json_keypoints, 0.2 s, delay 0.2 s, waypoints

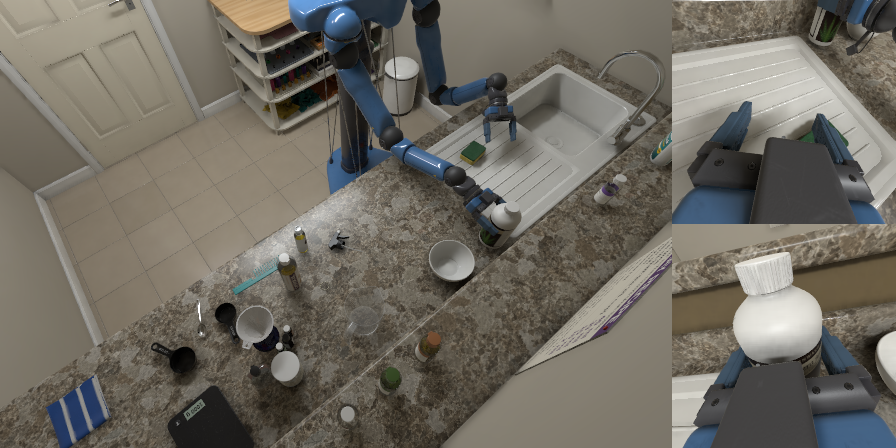R 900 -187 120, 99 3 -17, 3 -100 1, 89. L 634 131 95, 71 -50 -50, -57 -82 0, 88. Base. Camera 1102 -990 1215, -43 29 -86, 61 79 -4
{"right": {"points": [781.3, -190.5, 140.0, 897.7, -132.3, 119.3, 901.4, -240.8, 120.2]}, "left": {"points": [549.7, 190.4, 155.0, 603.3, 86.4, 94.7, 665.5, 174.9, 94.3]}, "base": [0.0, 0.0, 0.000]}

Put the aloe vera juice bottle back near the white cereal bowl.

{"right": {"points": [780.7, -189.5, 130.3, 897.1, -134.0, 109.7, 900.7, -237.0, 110.5]}, "left": {"points": [548.4, 190.4, 154.9, 602.1, 86.4, 94.7, 664.3, 174.9, 94.3]}, "base": [0.0, 0.4, 0.000]}
